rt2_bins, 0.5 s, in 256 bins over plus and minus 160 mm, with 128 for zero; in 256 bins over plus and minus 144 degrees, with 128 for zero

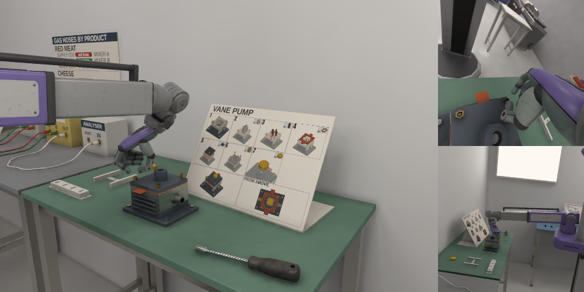R 640 151 931, 0 -1 -100, -81 58 0, 4, tips 18 32 104, 18 64 105, 6 36 87, -9 32 79, -18 32 70. Base. Camera 194 -651 1235, 67 70 -25, 72 -69 -1

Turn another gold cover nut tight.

0 128 129 118 128 125 143 246 128 128 128 128 128 128 128 128 128 128 128 128 128 128 128 128 128 128
